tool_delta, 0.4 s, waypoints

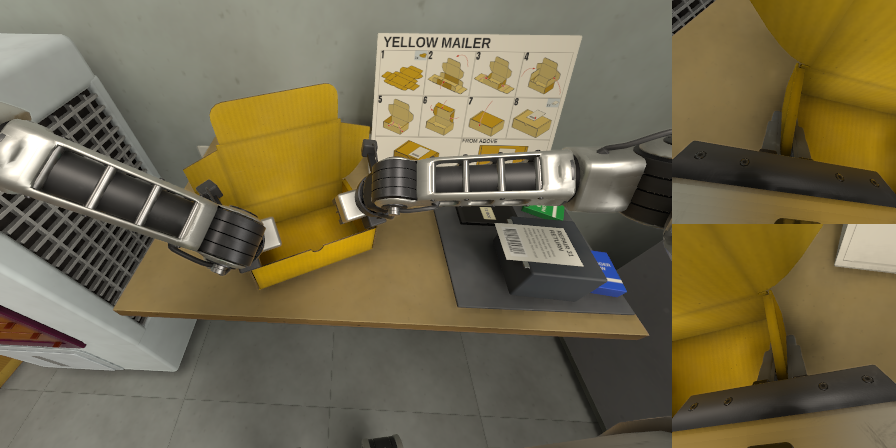R 35 425 392, -22 82 52, 92 0 39, 9. L -167 425 304, -22 82 53, 92 0 39, 9. Base. Head -6 50. Camera 448, 0 77 64, 100 0 0

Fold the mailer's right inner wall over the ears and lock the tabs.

R507501486499494500517 L510500488500495501517 B500500500 E500500
